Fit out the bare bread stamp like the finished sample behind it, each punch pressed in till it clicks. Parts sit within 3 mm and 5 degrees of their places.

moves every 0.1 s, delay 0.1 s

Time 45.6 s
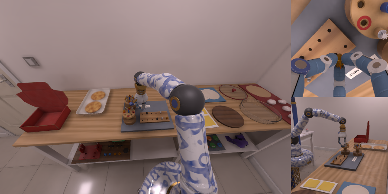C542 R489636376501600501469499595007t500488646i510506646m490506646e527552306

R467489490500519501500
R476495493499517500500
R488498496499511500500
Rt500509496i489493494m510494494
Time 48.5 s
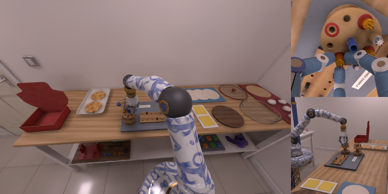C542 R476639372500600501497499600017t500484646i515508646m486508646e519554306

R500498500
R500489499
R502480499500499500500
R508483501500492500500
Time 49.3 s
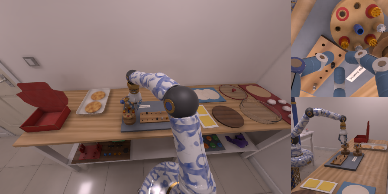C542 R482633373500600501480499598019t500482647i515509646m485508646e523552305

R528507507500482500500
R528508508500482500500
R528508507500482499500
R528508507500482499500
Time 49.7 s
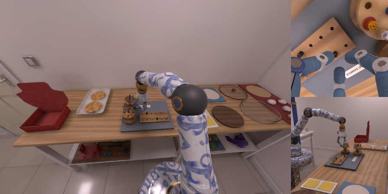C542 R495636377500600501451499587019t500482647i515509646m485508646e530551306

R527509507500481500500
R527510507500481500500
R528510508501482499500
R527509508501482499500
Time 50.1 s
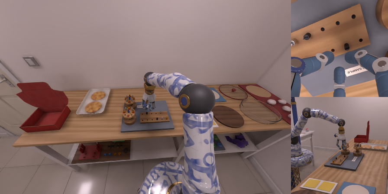C542 R506640379500600500431500572019t500482647i515509646m485508646e535552307

R527509507500482500500
R527510507500482500500
R527511507500482499500
R526512507500482499500
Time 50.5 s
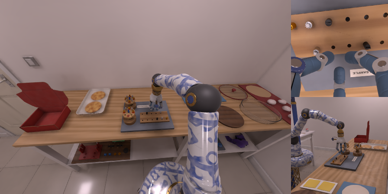C542 R517644382500600501414499551019t500482647i515509646m485508646e541553309

R525512507500482499500
R520511505500482500500
R513509503501483500500
R507506501501490500500
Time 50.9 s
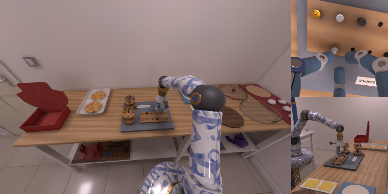C542 R528650385500600500403500522019t500482647i515509646m485508646e548556312

R502502500
hold
R499499500500500499500
hold
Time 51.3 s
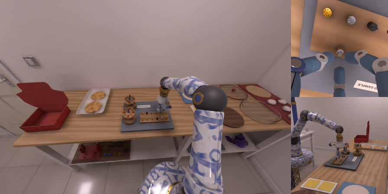C542 R529651385500600501401500517019t500482647i515509646m485508646e548557312

R500500500500500500500
R501501500
R500508500
R500515501
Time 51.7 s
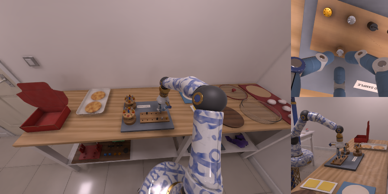C542 R529651386500600501401500517019t500482647i515509646m485508646e548557313

R500517501
R500515500t500503500i498499501m501499501
R500511500t500505500i497498501m503498501
R500506500t500505500i496498500m504498500
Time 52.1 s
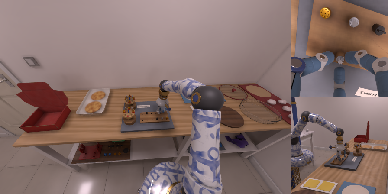C542 R529657386500600501401500517018t500483647i515509646m485508646e548559315

Rt500505500i495497500m505497500
Rt500505500i495497500m505497500
Rt500501499i499499499m501500499
R500499500t500504497i494496496m506497496
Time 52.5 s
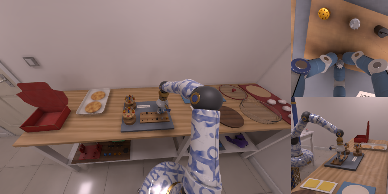C542 R529659386500600501401500517010t500488647i512507648m489506648e548559315

R500493500t500509495i489493493m511494493
R499485499t500511494i485492491m514492491
R490480496m513492492
R479479492500501500500
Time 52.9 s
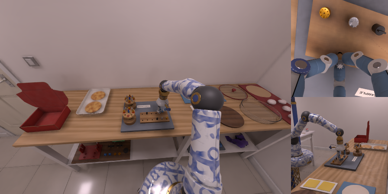C542 R529656386500600501401500517007t500489646i511506647m490506646e548558314

R468479489t500510495
R462479486499501500500i487492492
R458480485t500507497i491494494m509495495
R458481485500501500500
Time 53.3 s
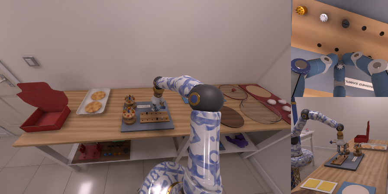C542 R515646380500600501402500518007t500489646i511506646m490506646e541553309

R458482485500501500500
R458482484500501501500
R457483484500501501500
R456484484499501500500
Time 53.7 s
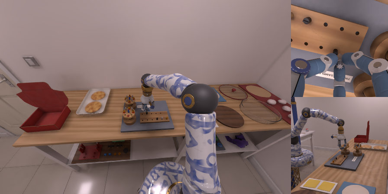C542 R498639375500600501402500520008t500489646i511506646m490506646e535551306

R456485485499501500500
R458487485
R466492488500501501500
R476497491500502500500
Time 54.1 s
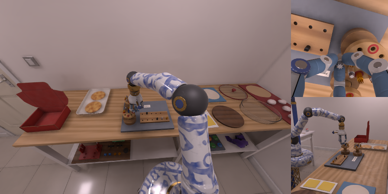C542 R480632368501600501402500521008t500489646i511506646m490506646e527551305

R487499496
R496500498500500501500
hold
hold
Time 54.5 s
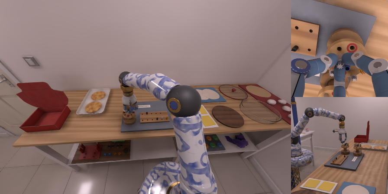C542 R473632366500600501403500522008t500489646i511506646m490506646e524551305

R501507501t500509496i488494494m511493494
R502514501t500514492i482490489m517490489
R502514500t500516491i480489487m519489487
R501511500i480488487
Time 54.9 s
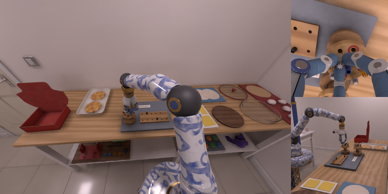C542 R473635366500600501403500522007t500489646i511506646m490506646e524552306

R500510500m519488487e502503505
R500510500
R500510500
R500512500t500516491i479488486m520488486
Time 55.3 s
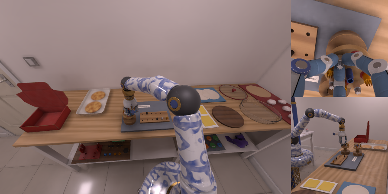C542 R473639366500600501403500522006t500490646i510506646m490505646e525553307

R500514501t500518489i477486483m523487483
R501515501t500515492i481489488m519489488
R500516501t500505498i493496497m507496497
R500515501499500499500t500499500i500500501m499500501
